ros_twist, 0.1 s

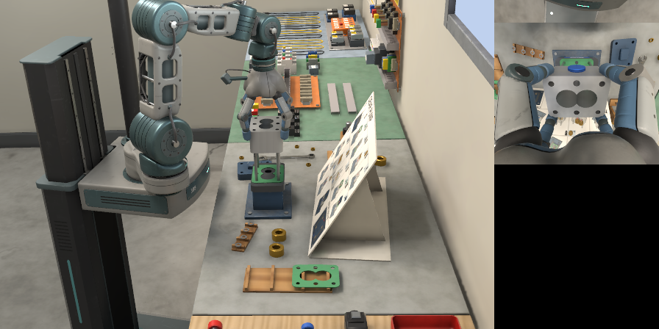R 342 115 1025, 0 0 -100, 54 84 0, 111, tips 0 -65 157, 65 0 158, 0 65 157, -65 0 158. Base. Camera 767 -1436 1713, -27 86 -44, 96 27 -5

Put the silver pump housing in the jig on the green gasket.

twist: {linear: {x: 0.002, y: 0.000, z: -0.056}, angular: {x: 0.00, y: 0.00, z: 0.00}}
gripper: {position: 0.095}
thumb: {thumb_x: 0.000, thumb_y: 0.000, thumb_z: 0.000}
index: {index_x: 0.000, index_y: 0.000, index_z: 0.000}
middle: {middle_x: 0.000, middle_y: 0.000, middle_z: 0.000}
ring: {ring_x: 0.000, ring_y: 0.000, ring_z: 0.000}
cmd_vel: {linear: {x: 0.000, y: 0.000}, angular: {z: 0.00}}
